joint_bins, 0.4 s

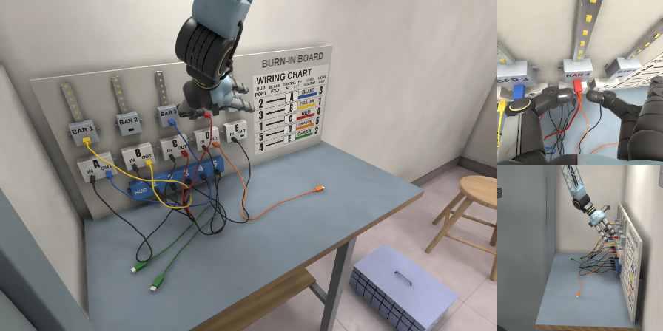R joints -14 61 22 99 53 -43 40, 848 319 272, 75 -4 -66, 6 -99 13, 19, tips 0 -22 158, 30 121 160, 0 20 160, -30 119 161. Torso joints 772. Camera 147 393 505, 83 -22 -51, -27 -96 -3

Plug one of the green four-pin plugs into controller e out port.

148 110 137 176 65 127 151 34 128 128 128 128 128 128 128 128 128 128 129 127 128
